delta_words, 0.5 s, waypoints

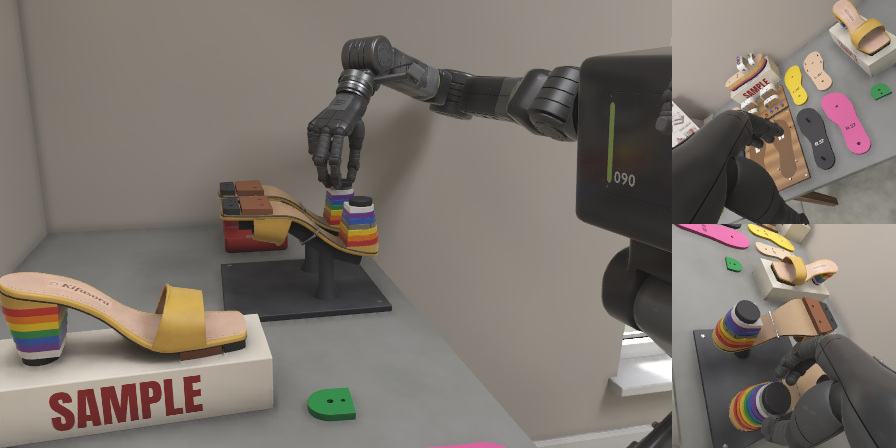R 12 176 927, 0 100 -1, -52 -1 -85, 44, tips 15 17 125, 24 76 125, 6 76 125, -10 40 66, -21 39 60. L 273 27 383, 0 100 0, 94 0 33, 96, tips 15 12 123, 21 -106 124, 4 -106 125, -13 -107 122, -28 -104 102. Base. Camera 343, 0 27 96, 100 -1 0

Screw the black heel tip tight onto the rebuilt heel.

R left 1 down 1 near 1 tipnear 1 ccw 56 close 16t500508500i499491500m500491500r500500500l500500499 L left 1 B500500500
